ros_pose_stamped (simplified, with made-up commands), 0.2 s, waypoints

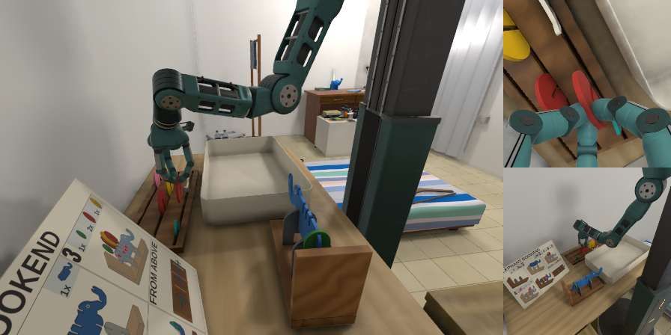R 482 153 124, 0 0 -100, -67 75 0, 1, tips 0 -6 151, 11 7 152, -6 3 150. Base. Camera 230 681 404, 8 -90 -42, -100 -7 -2
pose: {position: {x: 0.4817, y: 0.1531, z: 0.1242}, orientation: {x: -0.357, y: 0.934, z: -0.001, w: 0.002}}
gripper: {position: 0.0008}
thumb: {thumb_x: 0.0000, thumb_y: -0.0064, thumb_z: 0.1508}
index: {index_x: 0.0114, index_y: 0.0066, index_z: 0.1521}
middle: {middle_x: -0.0057, middle_y: 0.0033, middle_z: 0.1499}
base: {forward: 0.0000, left: 0.0000, turn_left: 0.000}

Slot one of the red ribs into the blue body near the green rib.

pose: {position: {x: 0.4610, y: 0.1651, z: 0.1579}, orientation: {x: -0.401, y: 0.916, z: -0.003, w: 0.001}}
gripper: {position: 0.0189}
thumb: {thumb_x: 0.0000, thumb_y: 0.0117, thumb_z: 0.1386}
index: {index_x: -0.0169, index_y: -0.0098, index_z: 0.1307}
middle: {middle_x: 0.0178, middle_y: -0.0104, middle_z: 0.1312}
base: {forward: -0.0001, left: 0.0000, turn_left: 0.000}
